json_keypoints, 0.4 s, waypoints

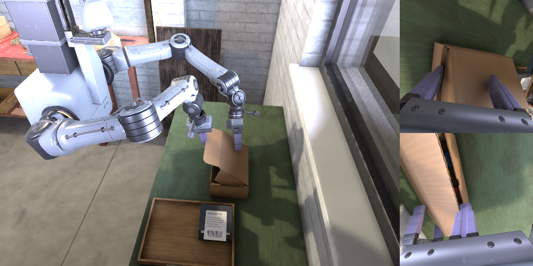R 505 26 176, 21 10 -97, -98 3 -20, 0. L 648 82 113, 14 -50 -86, 1 -86 51, 87. Base. Camera 586 -842 1000, -9 74 -67, 99 11 0
{"right": {"points": [479.9, 14.2, 293.3, 514.4, 26.1, 178.5, 494.8, 26.6, 174.5]}, "left": {"points": [631.0, 141.9, 215.9, 648.3, 35.7, 140.4, 646.7, 128.1, 86.2]}, "base": [0.0, 0.0, 0.000]}

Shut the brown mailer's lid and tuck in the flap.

{"right": {"points": [487.8, 14.0, 243.9, 522.9, 26.0, 129.3, 503.4, 26.6, 125.2]}, "left": {"points": [625.9, 142.6, 201.4, 642.0, 35.9, 126.0, 640.8, 129.1, 71.3]}}
